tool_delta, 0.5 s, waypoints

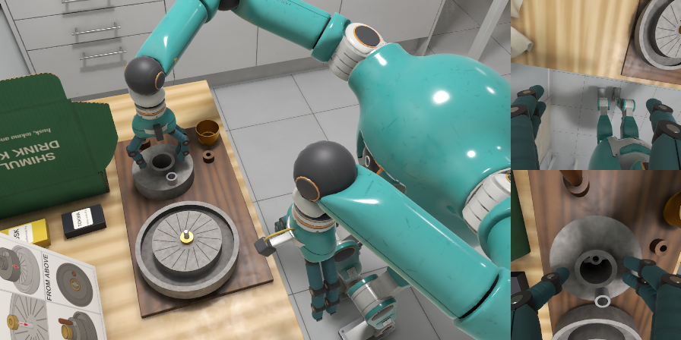R -186 794 678, 1 100 0, 92 -1 39, 69, tips 0 -43 146, 12 44 147, -12 42 147. L 94 641 331, 0 100 0, -40 0 91, 126, tips 0 75 145, 12 -74 147, -12 -74 147. Base. Camera 877, 3 77 63, 100 -4 0

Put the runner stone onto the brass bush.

R499500513500500500483t500509500i500491500m500491500 L500500500 B500500500
